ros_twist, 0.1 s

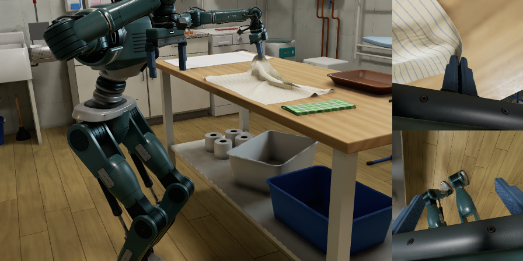R 330 -267 728, 1 0 -100, -34 -94 0, 110. L 368 711 619, 13 14 -98, 11 98 16, 2. Camera 860 -1364 944, -36 88 -31, 93 37 -5

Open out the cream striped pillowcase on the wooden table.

right_twist: {linear: {x: 0.000, y: 0.000, z: 0.000}, angular: {x: 0.00, y: 0.00, z: 0.00}}
right_gripper: {position: 0.110}
left_twist: {linear: {x: 0.063, y: 0.078, z: -0.128}, angular: {x: 0.00, y: -0.01, z: 0.26}}
left_gripper: {position: 0.005}
